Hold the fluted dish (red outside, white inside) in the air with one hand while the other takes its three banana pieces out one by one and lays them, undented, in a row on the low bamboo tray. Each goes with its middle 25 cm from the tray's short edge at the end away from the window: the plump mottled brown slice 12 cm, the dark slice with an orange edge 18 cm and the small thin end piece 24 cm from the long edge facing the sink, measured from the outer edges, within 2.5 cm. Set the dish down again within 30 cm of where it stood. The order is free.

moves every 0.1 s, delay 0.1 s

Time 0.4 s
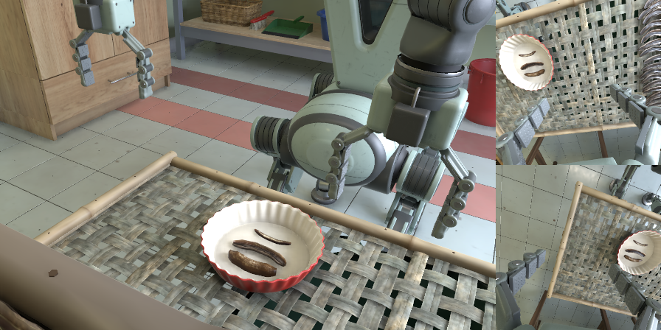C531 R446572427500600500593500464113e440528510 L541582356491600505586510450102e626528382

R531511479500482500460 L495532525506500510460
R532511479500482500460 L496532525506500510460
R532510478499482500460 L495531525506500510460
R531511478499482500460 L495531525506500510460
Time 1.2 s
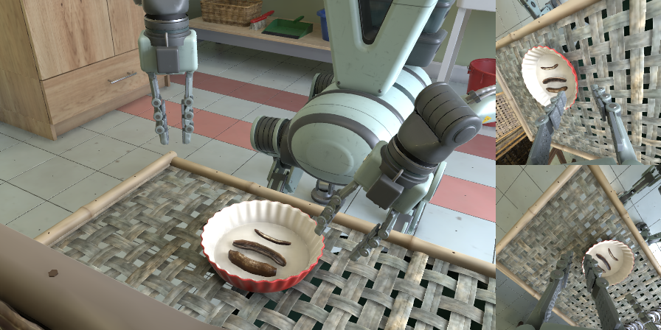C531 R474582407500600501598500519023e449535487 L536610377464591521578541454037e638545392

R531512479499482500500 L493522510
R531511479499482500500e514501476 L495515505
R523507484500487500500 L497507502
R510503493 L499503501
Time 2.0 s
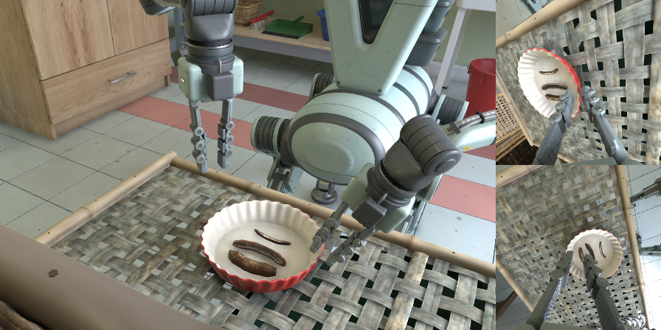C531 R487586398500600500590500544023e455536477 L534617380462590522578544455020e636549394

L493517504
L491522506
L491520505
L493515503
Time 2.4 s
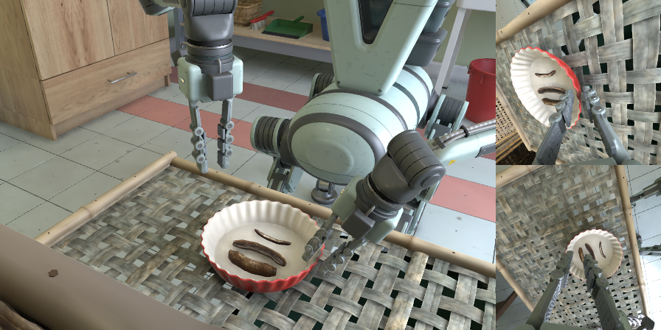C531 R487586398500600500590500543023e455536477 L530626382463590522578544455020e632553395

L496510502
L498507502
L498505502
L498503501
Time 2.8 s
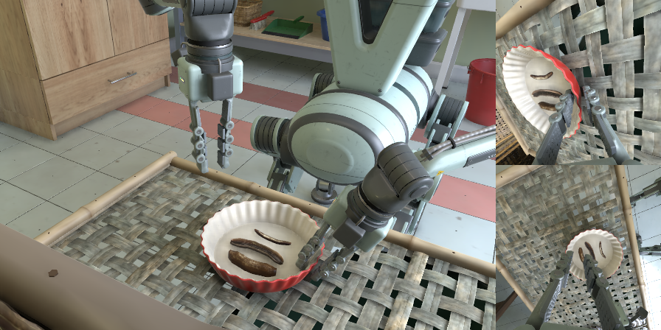C531 R487586398500600500590500543023e455536477 L529629383462590522578544455020e630554396

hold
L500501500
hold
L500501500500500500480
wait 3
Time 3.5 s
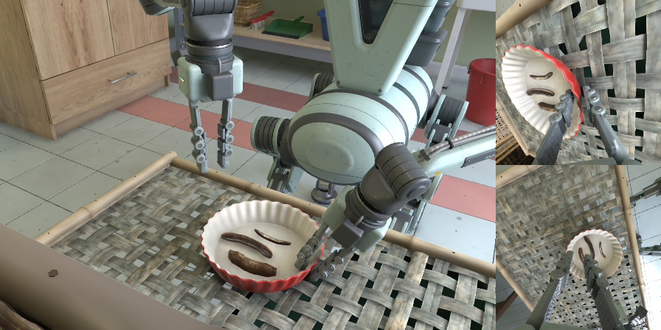C531 R487586398500600500590500543023e455536477 L529629383463590522578543454020e630554396

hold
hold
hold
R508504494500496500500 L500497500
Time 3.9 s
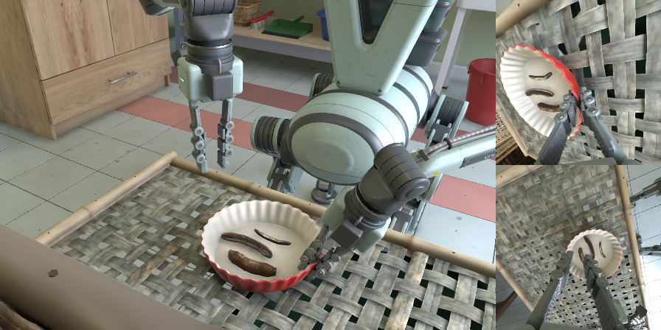C531 R487586398500600500590500543023e455536477 L529630383463591521578542454007e630554396

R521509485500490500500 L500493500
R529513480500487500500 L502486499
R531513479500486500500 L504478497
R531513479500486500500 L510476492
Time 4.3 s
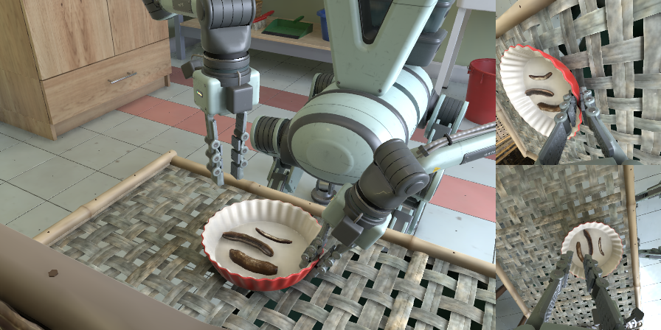C531 R496591392500600500582500557023e463537467 L530626383465591521579541454008e631552395

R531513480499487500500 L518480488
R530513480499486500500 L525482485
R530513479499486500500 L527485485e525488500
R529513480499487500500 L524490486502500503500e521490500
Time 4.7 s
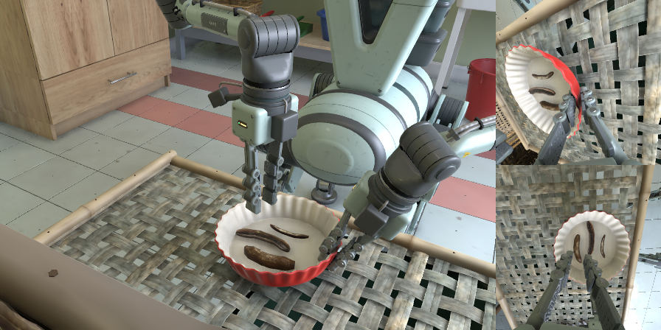C531 R510597382500600501568499573023e474538457 L539619377465591521579541454009e640548394

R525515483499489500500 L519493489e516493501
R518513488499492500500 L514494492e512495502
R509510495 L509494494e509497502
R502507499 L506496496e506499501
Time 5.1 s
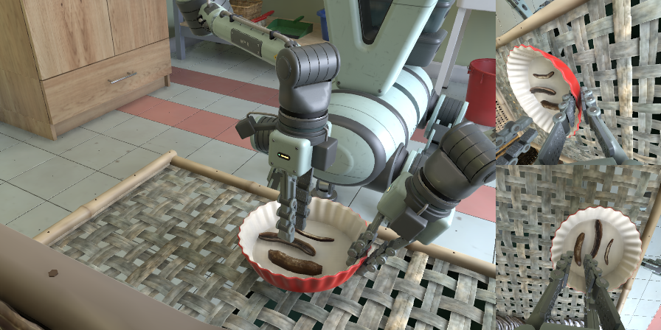C531 R519603376500600500557500582023e482539452 L546617372464591521578542454010e645545394

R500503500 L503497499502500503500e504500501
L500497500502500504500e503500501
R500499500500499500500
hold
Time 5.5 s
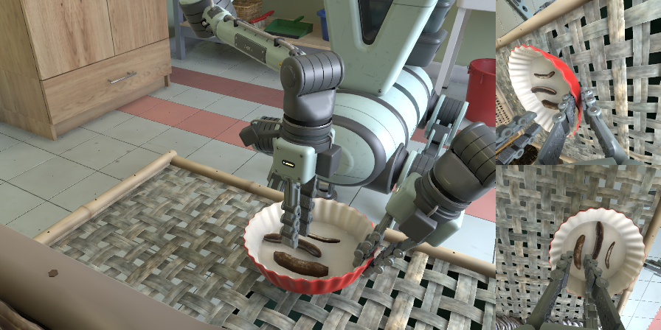C531 R520604376500600500557500582023e482540452 L547616372463590522578543454010e646545394

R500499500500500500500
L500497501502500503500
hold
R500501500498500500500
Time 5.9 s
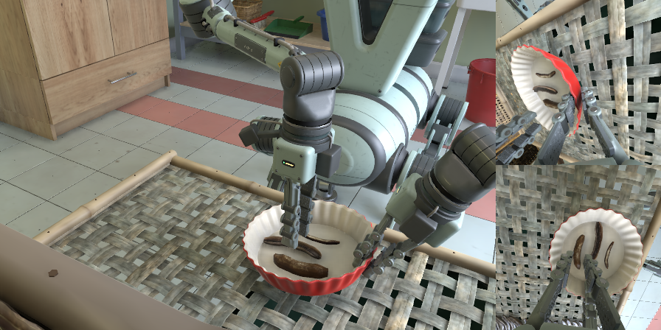C531 R520604376500600500557500582023e482540452 L547616372463590522578544455012e646545394

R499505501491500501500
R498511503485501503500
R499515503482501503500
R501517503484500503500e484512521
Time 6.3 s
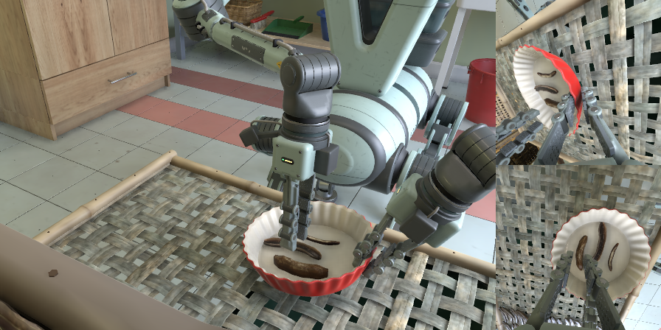C531 R519607376497599484557515581023e475545460 L547616372462590522578544455012e646545394

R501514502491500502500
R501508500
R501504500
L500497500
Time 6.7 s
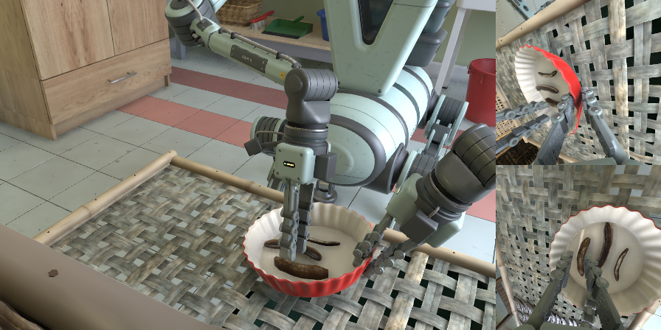C531 R519613377494596473557526578023e474547463 L547616372462590522578544455013e646545394

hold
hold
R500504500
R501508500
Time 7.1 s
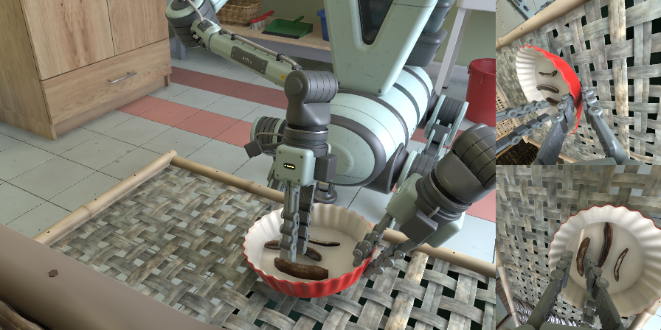C531 R519613377495596473557525578023e474547463 L547616372462590522578544455013e646545394

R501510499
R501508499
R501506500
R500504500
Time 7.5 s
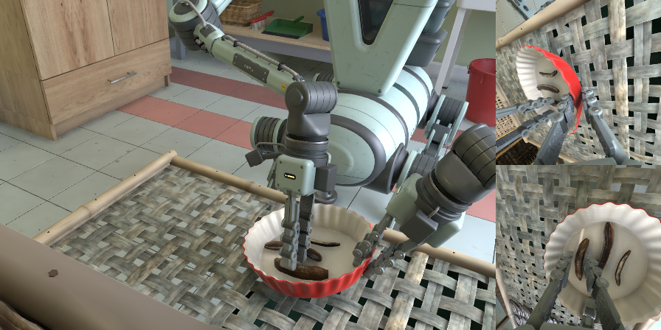C531 R520617376495596473557525578023e476549463 L547616372462590522578544455014e646545394

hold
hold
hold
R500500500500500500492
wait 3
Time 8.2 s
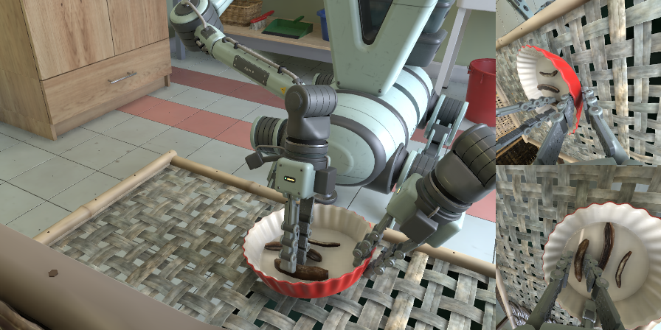C531 R520618376494596473557525578023e476549463 L547616372462590522578544455014e646545394

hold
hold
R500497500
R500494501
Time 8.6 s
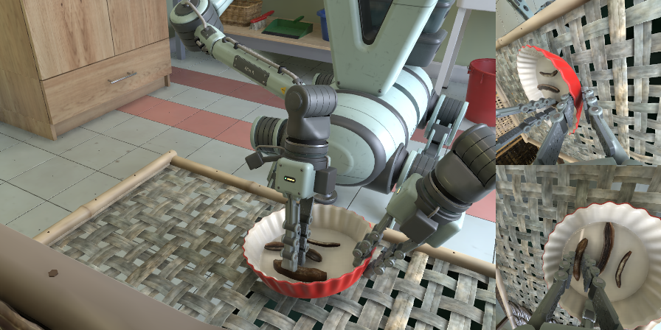C531 R520618376495596473557525579015e476549463 L547616372462590522578544455014e646545394

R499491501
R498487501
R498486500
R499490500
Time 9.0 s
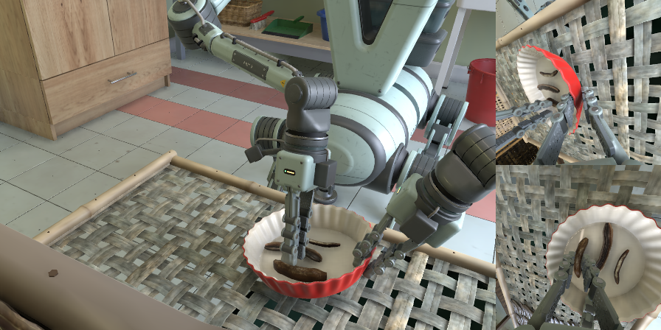C531 R519613377495596473557525578015e474547463 L547616372462590522578544455014e646545394

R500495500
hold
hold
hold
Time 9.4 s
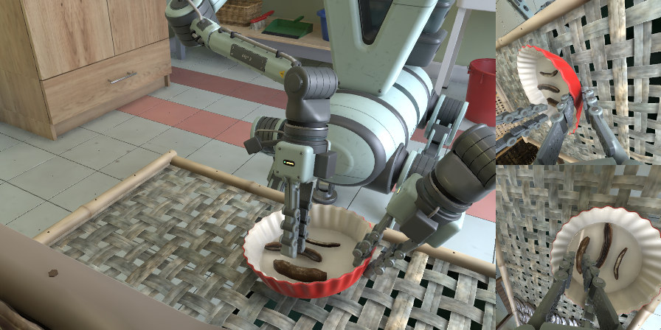C531 R519611377495596473557525578015e474547463 L547616372462590522578544455014e646545394

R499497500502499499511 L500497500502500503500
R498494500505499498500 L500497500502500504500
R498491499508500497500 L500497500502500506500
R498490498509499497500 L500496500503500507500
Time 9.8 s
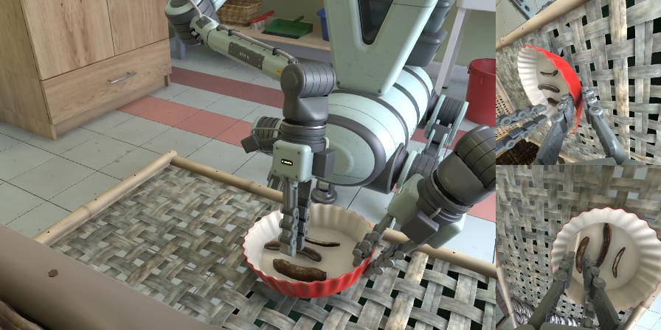C531 R519609377498598480557518580025e475545461 L547616372460589523576546455014e647545395

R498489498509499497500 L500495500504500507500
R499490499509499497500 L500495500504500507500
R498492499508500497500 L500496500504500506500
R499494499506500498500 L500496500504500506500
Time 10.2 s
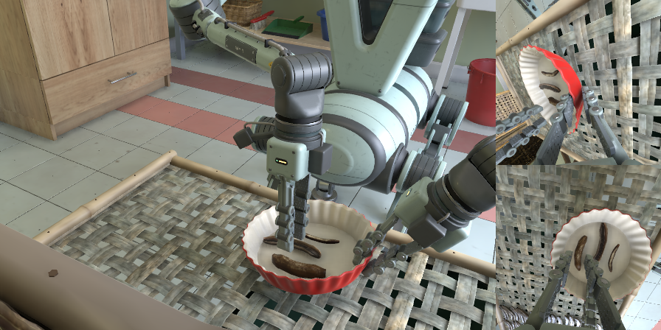C531 R518605376503600493556504583026e478541456 L547615372454585527573553457015e648546396

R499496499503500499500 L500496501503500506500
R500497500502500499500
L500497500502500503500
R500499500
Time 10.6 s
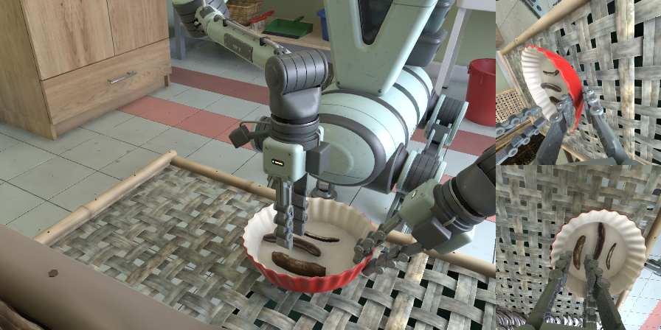C531 R518604376504600497556500583026e479540454 L547615372451583529571556458016e649547397

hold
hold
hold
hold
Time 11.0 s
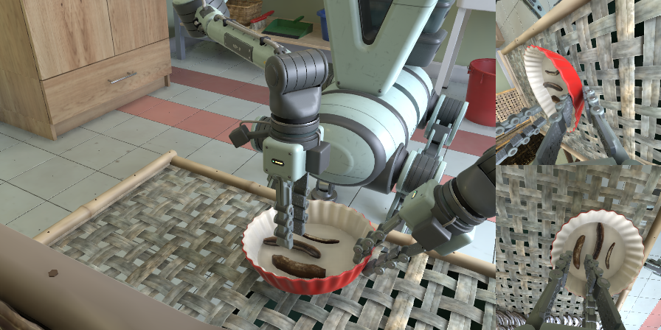C531 R518604376504600497556500583026e479540454 L547615372451582529571557458018e649547397

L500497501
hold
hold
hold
